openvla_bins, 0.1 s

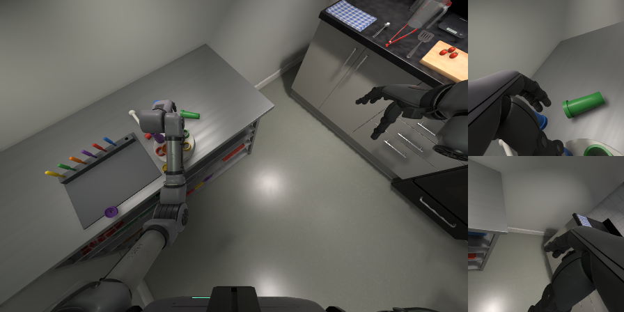R 387 -111 459, 0 36 93, 0 -93 36, 96, tips 15 -12 123, 26 105 124, 5 106 125, -16 106 122, -40 102 103. L -277 -179 734, -6 19 98, 15 97 -18, 54, tips 15 -13 124, 24 -81 125, 5 -82 125, -11 -40 66, -27 -37 60. Base. Head 0 69. Camera 1614, 0 -36 -93

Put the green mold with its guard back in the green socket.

128 128 128 128 128 128 255 128 128 128 128 128 128 128 128 128 128 128 128 128 128 128 132 118 142 132 130 142 145 128 128 128 128 128 128 128 128 128 128 128 128 128 128 128 128 128 128 128 128
